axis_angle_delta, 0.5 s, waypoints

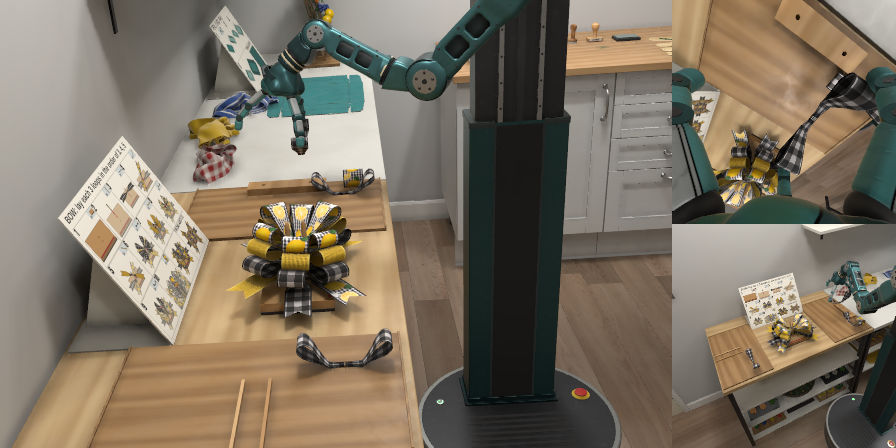R -75 -557 1062, 1 -17 -99, -3 99 -17, 148, tips 0 -95 144, 84 49 144, -85 49 144. Base. Camera 1670 -384 1633, -90 -3 -42, 0 100 -7

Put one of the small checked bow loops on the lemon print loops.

position: 0.0 0.0 0.0; thumb: 0.0 0.0 0.0; index: -0.8 -0.4 0.4; middle: 0.8 -0.5 0.4
base: 2.1 0.0 -0.1
